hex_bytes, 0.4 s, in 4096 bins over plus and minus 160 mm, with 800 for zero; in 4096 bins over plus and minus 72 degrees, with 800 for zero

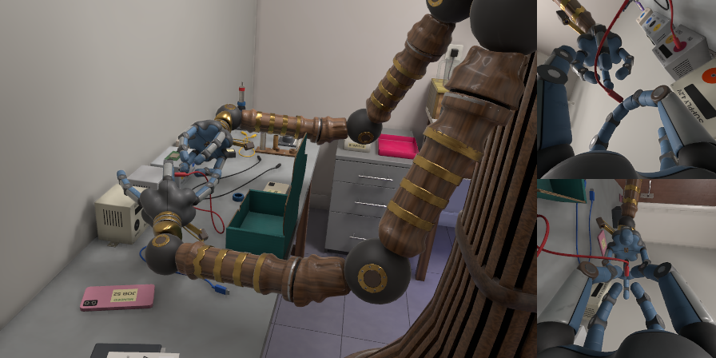R -169 482 1122, -25 16 -95, -67 -74 5, 29, tips 0 -24 179, 24 0 178, 0 24 179, -25 0 179. L -217 490 1070, -15 -17 97, -3 98 17, 0, tips 0 6 163, 116 0 176, 0 -8 163, -116 0 176. Base. Camera 1465, 2 42 91, 100 -5 0

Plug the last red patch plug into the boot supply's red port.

7FC80692F7B97C681ADAC800800800800800800800800800800800800802801805800800800FFF800800800800800800800800800800800800800800800
